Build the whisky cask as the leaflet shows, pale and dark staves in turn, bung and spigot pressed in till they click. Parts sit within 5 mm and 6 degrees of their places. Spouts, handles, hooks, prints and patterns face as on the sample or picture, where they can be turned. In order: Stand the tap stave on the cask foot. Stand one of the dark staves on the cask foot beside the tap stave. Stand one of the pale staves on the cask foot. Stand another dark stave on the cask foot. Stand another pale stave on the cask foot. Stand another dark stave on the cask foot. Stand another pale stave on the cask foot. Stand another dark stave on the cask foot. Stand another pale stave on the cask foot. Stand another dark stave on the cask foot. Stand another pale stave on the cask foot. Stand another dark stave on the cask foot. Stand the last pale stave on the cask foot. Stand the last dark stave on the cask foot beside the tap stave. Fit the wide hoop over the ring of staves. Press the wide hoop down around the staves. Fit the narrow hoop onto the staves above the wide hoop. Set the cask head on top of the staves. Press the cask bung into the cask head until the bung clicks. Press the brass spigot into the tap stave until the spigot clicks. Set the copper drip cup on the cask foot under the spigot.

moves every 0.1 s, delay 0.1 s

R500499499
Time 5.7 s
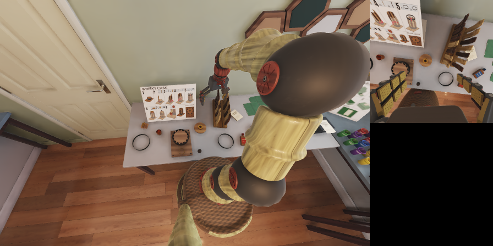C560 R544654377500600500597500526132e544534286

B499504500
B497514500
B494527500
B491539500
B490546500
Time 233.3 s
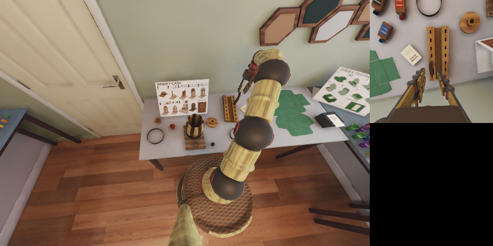C561 R616687433499600500400499508034e579579342

R498514499500500499500
R498510499
R498504499
hold
hold
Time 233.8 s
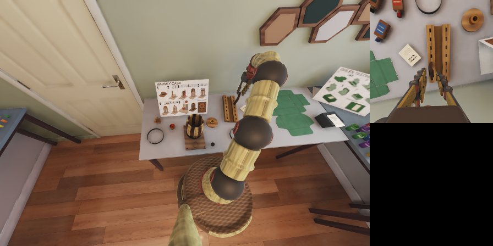C561 R616693433500600500400500508024e579581343

hold
hold
hold
hold
R499498498
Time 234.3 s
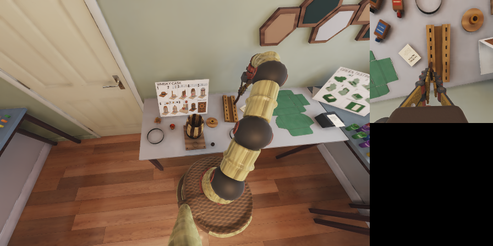C561 R616693433500600500400500508006e579581343

R497497498
hold
hold
hold
R499488498
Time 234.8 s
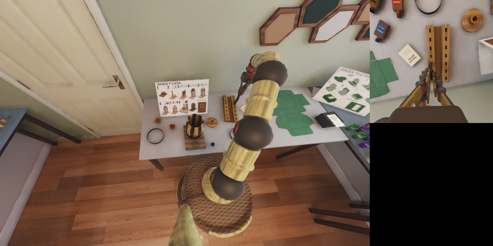C561 R615693433501600500400501508005e578581343

R499476498
R497463496501497500500
R494459491500492500500
R486467481500481500500
R477480471499470500500
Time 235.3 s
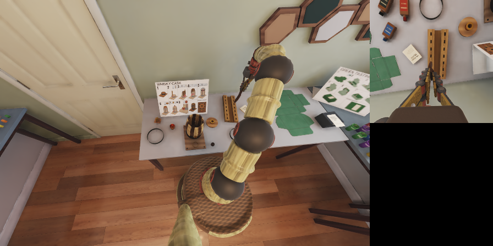C561 R613679431501600501400501500005e576574339

R470492461499460500500
R467495457499454500500
R465498455499452501500
R464498455499451501500
R465498455499451500500
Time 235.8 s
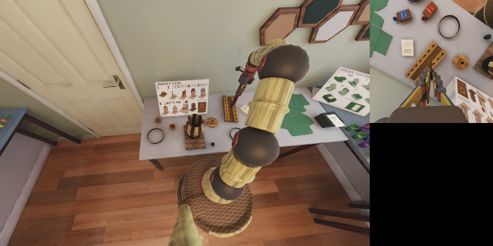C560 R598676411501600501428501431005e568558324

R465498455499451500500
R464498455499451500500
R465498454499451500500
R465498454498450500500
R465498455498450501500
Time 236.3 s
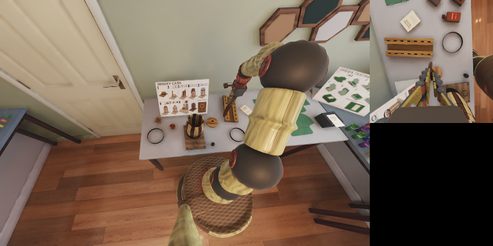C560 R580676388501600501508501400005e558546307

R464498455499451501500
R465498455499451500500
R465498454499451500500
R465498455499451500500
R465498455499451501500
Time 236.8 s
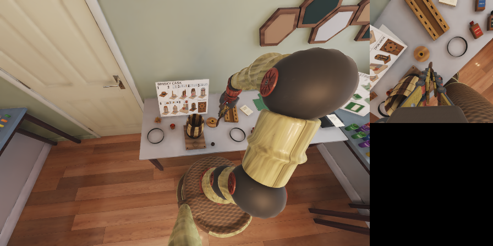C560 R562676365501600501582500443005e549539288

R465498455499450501500
R465499456499450500500
R465499456499451500500
R464499458498452500500e497500465
R462498463498453501500e500501470
